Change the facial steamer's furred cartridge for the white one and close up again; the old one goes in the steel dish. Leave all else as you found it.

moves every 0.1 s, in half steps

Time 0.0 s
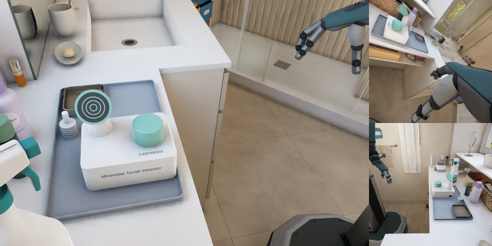C542 R580579396500600499413500550096t515488623i521606624m504606625e570449406

hold
B505500500
B516500500
B531500500
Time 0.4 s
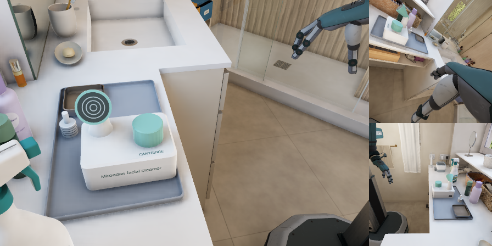C542 R576579396499600499413500550096t515488623i521606624m504606625e567449406

B544500500
B553500500
B556500500
B553500499
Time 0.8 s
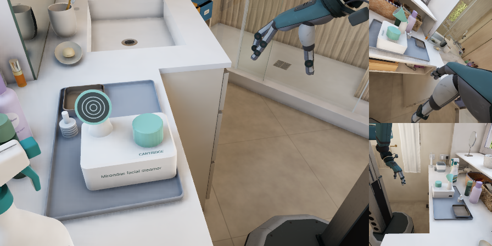C542 R552579394500600500413500550096t515488623i521606624m504606625e545449404

B545500499
B534500500
B520500500
hold
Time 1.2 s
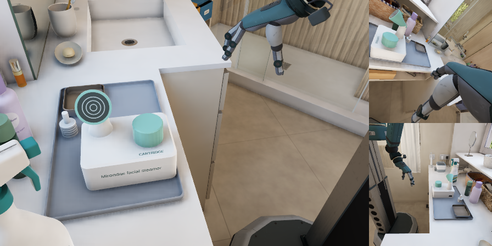C542 R539579393500600500413500550096t515488623i521606624m504606625e530449404

hold
hold
hold
hold
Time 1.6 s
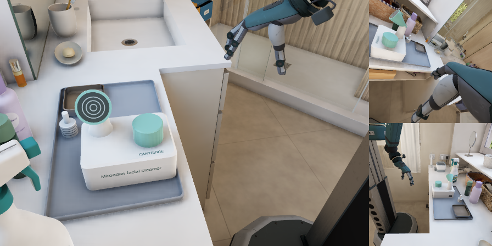C542 R540579393500600500413500550096t515488623i521606624m504606625e530449404

hold
hold
hold
hold
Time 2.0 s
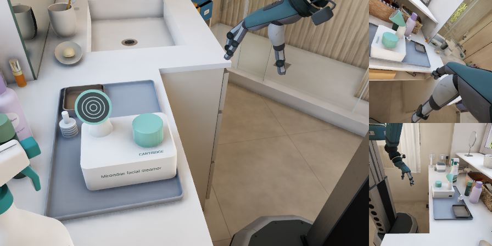C542 R540579393500600500413500550096t515488623i521606624m504606625e530449404

Ri501500500m501500500
Ri502500500
Ri502500500m502500500
hold
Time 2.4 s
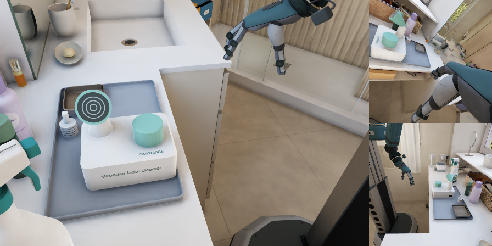C542 R540579393500600500413500550096t515488623i523605624m506606625e530449404

hold
hold
hold
R484494489500496503500t500504501i500494501m500495500
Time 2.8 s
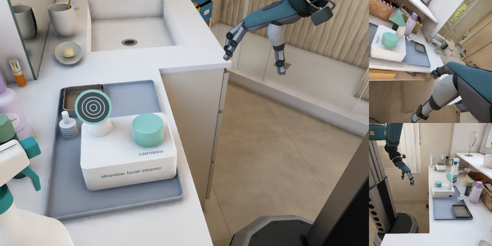C542 R540579393499600499413500550096t515488623i523605624m506606625e530449404

R463488475499490506500t500511501i500486501m500488500
R444484460497484510500t500509501i501491501m500488500
R428478449497482512500i501496500m500495500
R421474442495480514500t500505500i500498500m500496500
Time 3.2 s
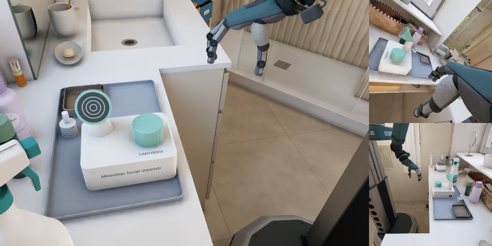C542 R526575384492600497408494539081t515498624i524594626m506595625e526444391

R417474440495482514500t500509501i500496500m500496500
R415474441494484515500t500503500i500499500m500498500
R417474440494486515500t500513500i500494500m500494499
R417474440492488513500t500498500i500501500m501500500
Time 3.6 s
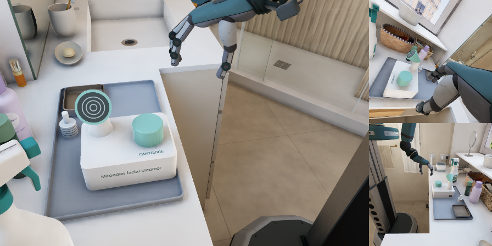C542 R507569371482598491405485528066t515508625i524589626m506589625e524437375

R418478442492490513500m500501500
R427502447491492512500i500503500
R439526456492494509500t500497499
R462538473495498506500
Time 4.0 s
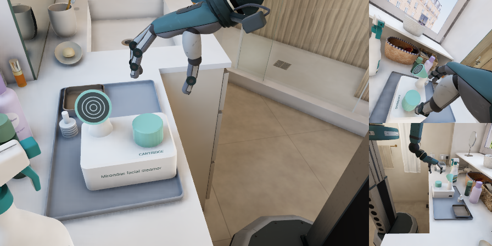C542 R492571360476596485405480524074t515502625i524592626m506591625e523438366

R486540491
R499524498
R502508499
hold
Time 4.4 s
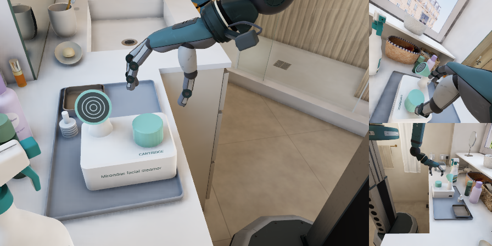C542 R492575359475596484405479524075t515502624i524592626m506591625e520444365

hold
R494516499500500500500t500504500i500496499m500497500
R487536500t500511501i500497500m500495500
R483550498500498500500t500503500i500498500m500498500
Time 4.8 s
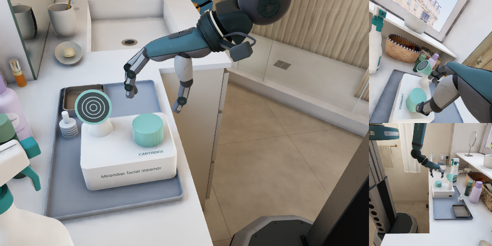C542 R490581359475596484405479524065t515508625i524589625m506588625e519448365

R482556496
R488554497
R494550499
R498542501
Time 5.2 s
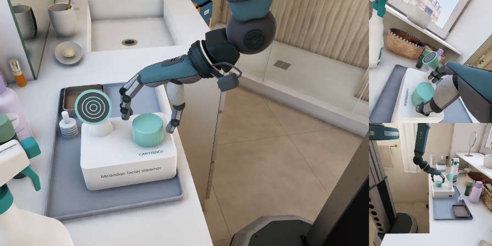C542 R487592358475596484405479523068t515505624i524589625m506588625e517460364

R500530500
R500516500
hold
R501500502
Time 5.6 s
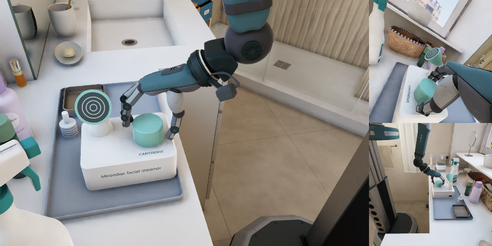C542 R487595358475596484405479523068t515505624i524589625m506588625e517464364

hold
Rt500507500i500494500m500494500
Rt500513500i500488500m500488500
Rt500512500i500488500m500488500
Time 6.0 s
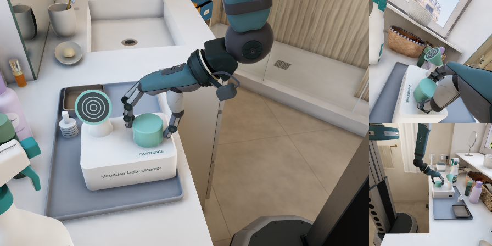C542 R487595358475596484405479523054t515513624i524582626m506581625e517464364

Rt500501500i500500499m500496500
Rt501508499i499497499m500498499
Rt501519497i499492499m500494498
Rt502526495i499487499m500489497
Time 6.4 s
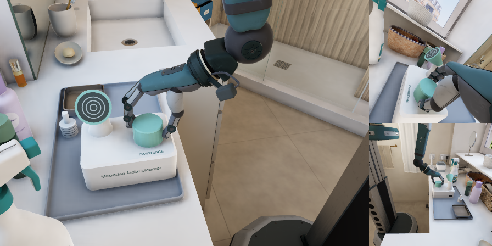C542 R487595358475596484405479523052t515515624i524582625m506581625e517464364

R500500500507492500500t501524496
R499498498516486498500t501526495i499484498m500486497
R498498497520480497500
R498500497523478497500m500486497
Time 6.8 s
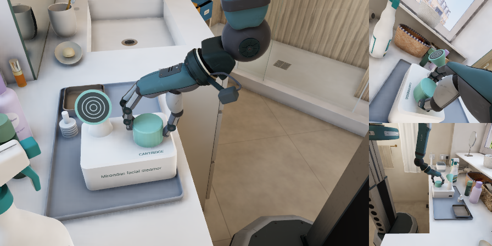C542 R487595358479597493403480510051t515515624i524581625m506580625e517463363

R500500497524476499500
R500500497526476501500
R500502497524476502500
R500502497525476503500
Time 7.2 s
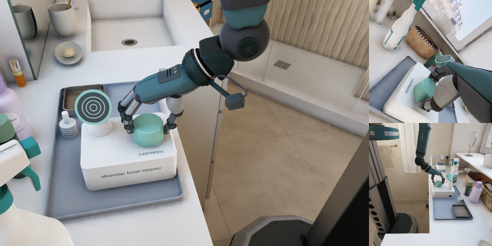C542 R487595358479597507403480488051t515515624i525580625m506580626e517462362

R500502497525476506500
R502502499525478506500
R503504498523478507500
R503504498524478509500
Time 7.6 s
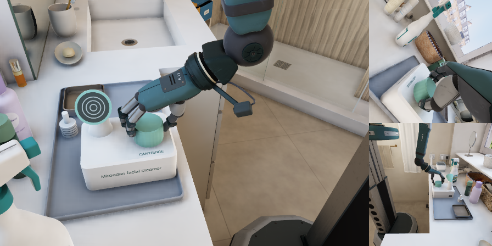C542 R487596358472594521408479468050t514515624i525580625m506581626e517463360

R502504499522480509500
R502504499517484509500
R502502499510492507500t504526495i498487499m500485496
hold
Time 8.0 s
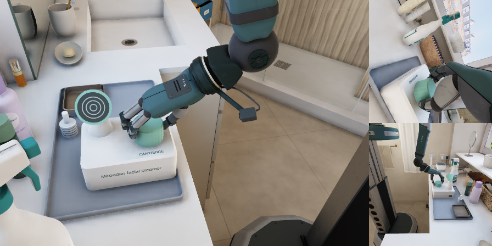C542 R487596358465590528412479457050t514515624i525580625m506581626e517465359

hold
Rt503520497i498490499m500488497
Rt501507500i499497500m500496499
R500502503t500499500i500501500m500501500
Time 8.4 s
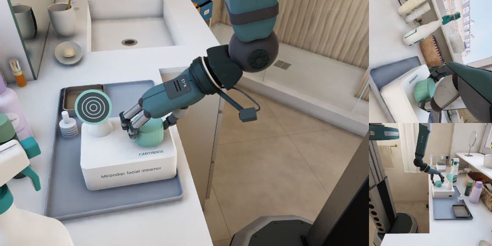C542 R487596358465590528412479457052t513514624i524580625m506582626e517465359

Rt500497500i500503500m500503500
Rt500495500i500505500m500505500
R498500501500500500500t501489500i500510500m500510499
Rt501491500i500508500m500506499
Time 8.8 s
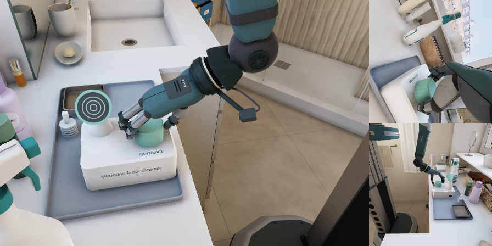C542 R487596358465590528412479457069t514506624i524589625m506590626e517466359

Rt501495500i500503500m500502499
Rt501499500
Rt501501500
hold
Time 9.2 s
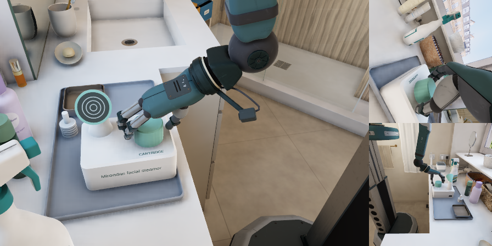C542 R487596358465590528412479457071t515504624i524590625m506590625e517466359

hold
R500498500
R500484500
R503468500
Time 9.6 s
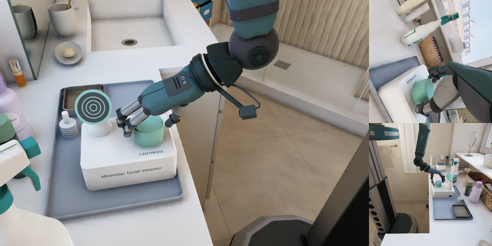C542 R487593358465590528412479457071t515504624i524590625m506590625e517464359

R509458506501502494500
R511456512502502489500
R515474516501504482500
R517496519500504477500
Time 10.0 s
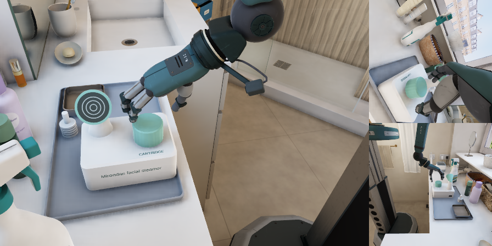C542 R491587361475592529410489459071t515504624i524590625m506590625e518453360

R511508514501502482500
R502514506500500487500
R498518501500500487500
R498516501500500490500
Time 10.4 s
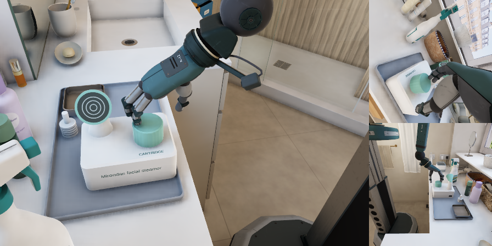C542 R492589362485594530409498459071t515504624i523589625m506590625e519451362

R501512502500500493500
hold
R500512503
hold
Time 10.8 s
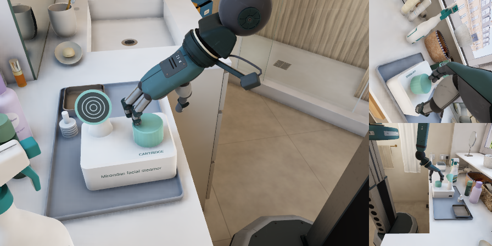C542 R491589361485595529409498460070t515504624i522589625m506590625e519451361

R502512503i503501501
R506512498502498496500i504501501
R510512493502496496500
R517512492
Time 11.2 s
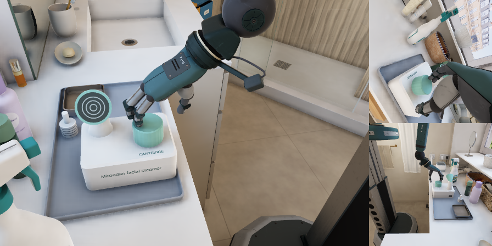C542 R493589360484595528409497459070t515504624i522589626m506590625e519451360

R524512495502496493500i505502500
R527512499
R526512505i506500500
R524512512501502494500
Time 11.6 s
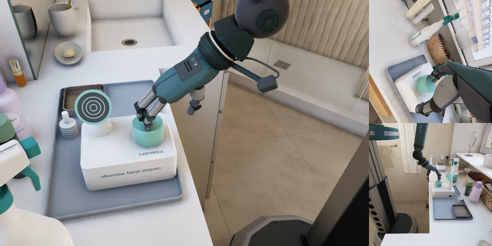C542 R498589359484595528409497458073t515504624i524593625m506590625e519451359

R523512517i505497501
R520512523504504495500i504495501
R515512529502504493500i503492501
R507512532502506493500i501490501
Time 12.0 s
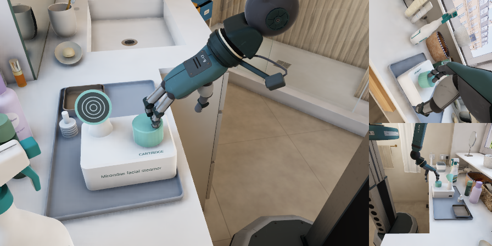C542 R501589362485595528408497461073t515504624i528595625m506590625e518452361

R499512536502506493500i499490501
R491514537504506495500i499491501
R485514536504506495500i499493501
R483514533i499496501
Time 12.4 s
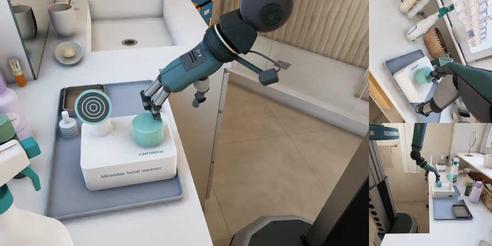C542 R499588366486595529406497465068t515504624i526585625m506590625e519451365

R478514527i499498501
R476514521i499501501
R474514515i499503501
R476514508504498495500i500506501
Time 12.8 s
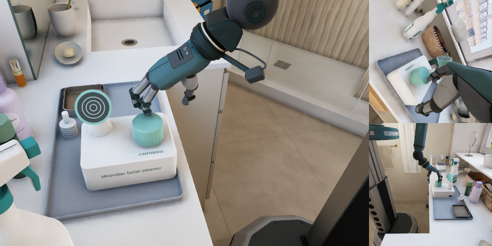C542 R494588367486595529406497465067t515504624i523582626m506590625e519450365

R478514501504496495500i501508500
R482514496504494495500i502510500
R487514490504494495500i502512500
R495514486502494496500i503513500
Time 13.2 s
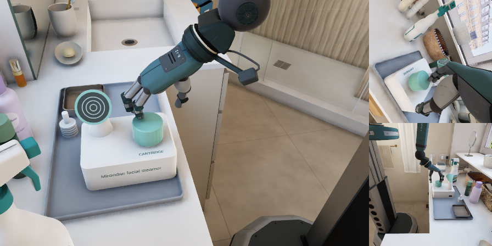C542 R491588363485595529408498461067t515504624i521583626m506590625e519450363

R499514486502494496500i504514499
R505514486i505514499
R510514487501496494500i505514498
R517514489502496496500i506513498
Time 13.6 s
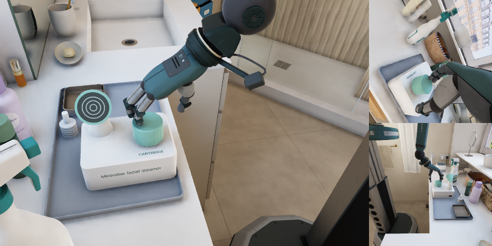C542 R493588360484595528409498459071t515504624i522591625m506590625e519450360

R522512493502496496500i506511499
R523510497
R525510503i506502500
R524508509501500494500i506498500
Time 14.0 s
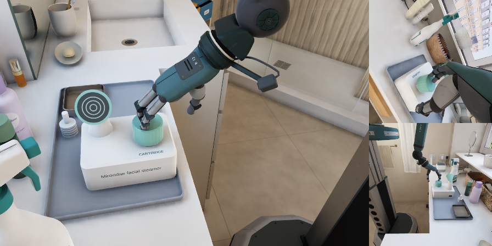C542 R498589360484595529409497458077t515504624i524602624m506590625e519451360

R522508516501502494500i505494501
R519508521502504496500i503490502
R515508526502504496500i500487503
R507510532504506495500i498484503
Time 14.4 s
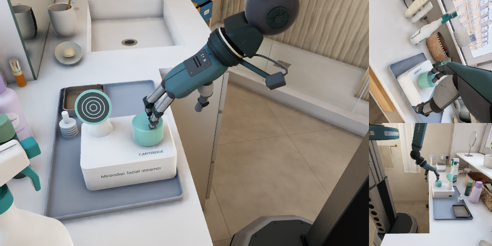C542 R501588362485595529408497461077t515504624i530602624m506590625e518451361

R499510536502506493500i497482502
R493510538502506493500i496480502
R489512538504506495500i496480502
R482512536504506495500i496482501
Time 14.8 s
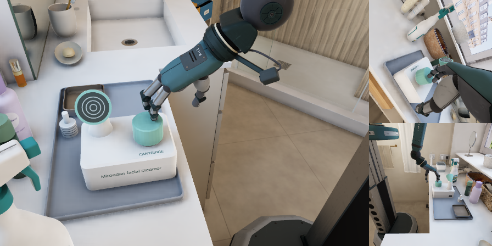C542 R499588365486595529407497464071t515504624i527589625m506590625e519450364

R477514533i496485501
R477514525i497490500
R478514517504500495500i498495501
R477514510504498495500i499499501
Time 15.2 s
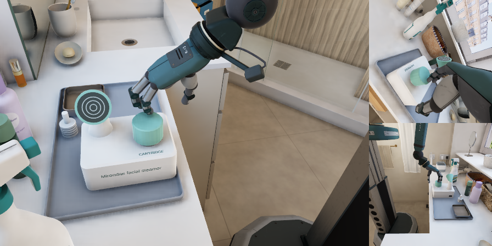C542 R494588367486595529406497465065t515504624i522577625m506590625e519450365

R482514503504496495500i500504501
R486514495502494496500i501507501
R490512490502494496500i502510501
R499512486502494496500i502514501
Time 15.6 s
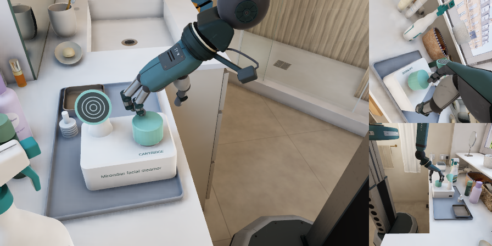C542 R491588364486594529408498462065t515504624i520579626m506590625e519449364

R505512484502494496500i503515500
R506514491i503513500
Ri506512499
Ri506512499
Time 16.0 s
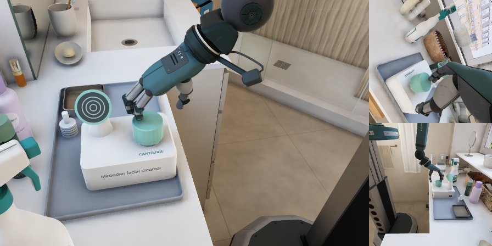C542 R492588362485594529408498460069t515504624i521586625m506590625e519449362

R498512501i507512499
hold
Ri507511499
Ri507512499
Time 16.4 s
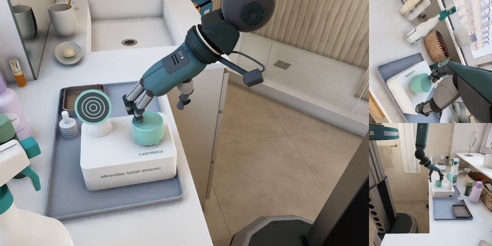C542 R492587362485594529409498460070t515504624i523588625m506590625e519449361

hold
Ri506512499
R497514500
R504514492504496495500
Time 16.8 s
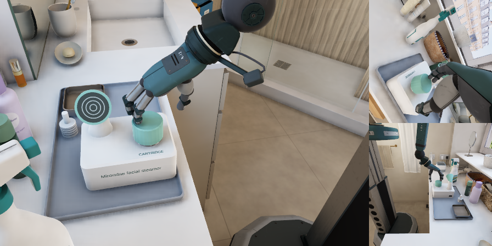C542 R492588361484595529409497459072t515504624i524592625m506590625e519449361

R512514489504494495500
R518514491i505508499
R523512497i505505499
R522508503i503501500
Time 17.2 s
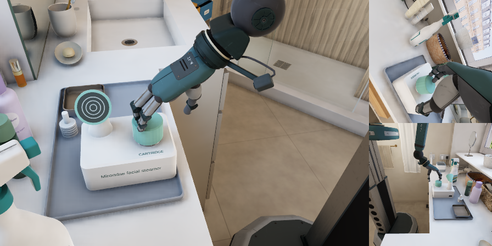C542 R496588359484595529410498458076t515504624i527601624m506590625e519450359

R524506509502500496500i502496500
R524506515502502496500i501492501
R523506520502504496500i499487502
R518506527502506496500i497483503
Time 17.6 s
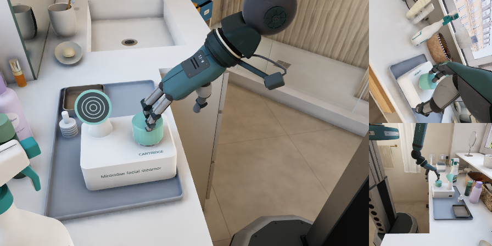C542 R500588360485595529409498459078t515504624i531605622m506590625e519451360

R510506533502508496500i496480503
R502508539502508496500i494477503
R494510545502508496500i493475503
R487512545504508495500i494479502
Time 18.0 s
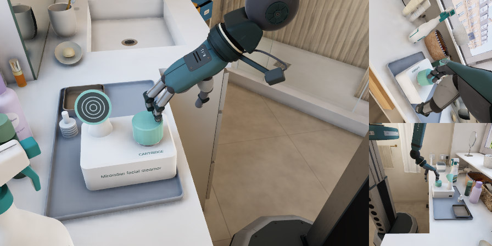C542 R500587364486595529407497463069t515504624i525586625m506590625e519450363

R481514542504506495500i495486501
R480514533i497493501
R478514524i499498501
R476512515i500501501
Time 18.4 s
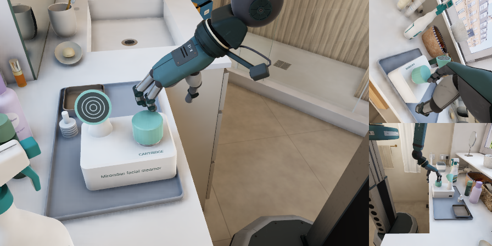C542 R495587367486595530406497465065t515504624i520578625m506590625e519449366

R479512509i501504501
R480514500502496496500i501508500
R484514492502494496500i502511500
R486512485502494496500i503513500
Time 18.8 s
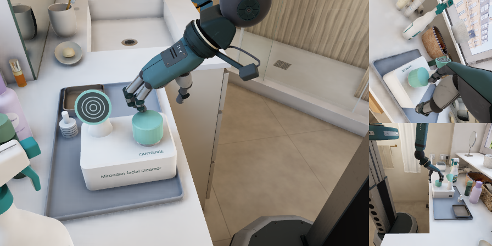C542 R491587366486594530407498463067t515504624i519582625m506590625e519449365

R495512481501494494500i505512500
R504512482501494494500i505510500
R506512488i506508500
R505512496
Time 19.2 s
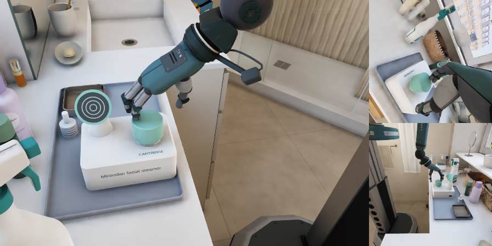C542 R492587362485595529408498460071t515504624i521590625m506590625e519449362

R501512502502498496500i506505500
Ri506504500
Ri507503500
Ri507503500
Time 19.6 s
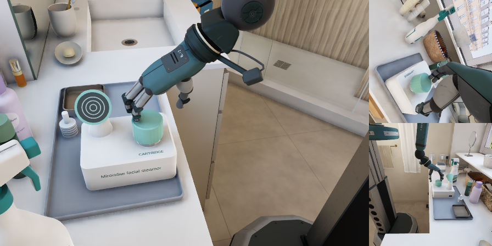C542 R492587362484594529408497460071t515504624i523591625m506590625e519449362

Ri507503501
hold
Ri506503500
R502514499502498493500
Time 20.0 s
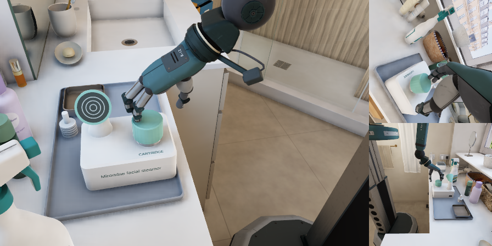C542 R492587362484594529408497460071t515504624i524590626m506590625e519449361

R504514492502496493500
R508514491502494493500
R515514494
R520514497i505505500
